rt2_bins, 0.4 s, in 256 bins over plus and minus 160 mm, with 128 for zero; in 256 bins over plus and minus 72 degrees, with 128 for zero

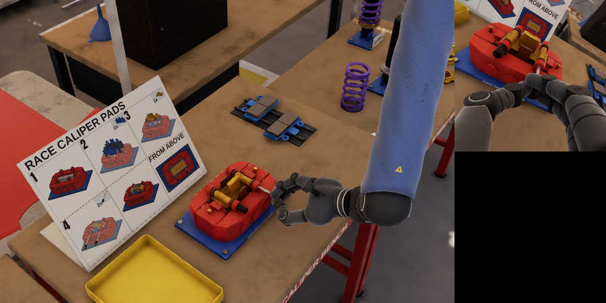R 708 29 95, 86 7 -51, 28 -89 36, 0, tips 0 -9 174, 15 2 173, -15 19 178. Base. Camera 220 689 1000, 52 -52 -68, -72 -69 -2

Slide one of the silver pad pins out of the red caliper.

0 107 126 123 128 128 128 255 128 129 127 128 127 128 128 126 127 128 128 128
